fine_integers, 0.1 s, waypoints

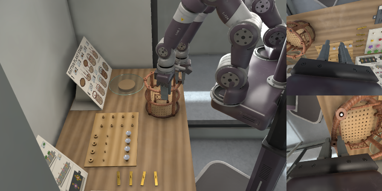R 393 27 191, 1 1 -100, 82 57 1, 21. L 292 273 309, -1 0 -100, -34 94 0, 29. Base. Camera -238 949 1010, 54 -55 -63, -74 -67 -5
39255,2726,19071,14514,27851,165,2106,29195,27318,30859,5353,-30902,-41,2901,0,0,0

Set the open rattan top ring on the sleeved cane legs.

39194,2778,19607,14367,27951,65,3172,30726,28205,28578,5392,-30889,-47,3301,-11,-91,10
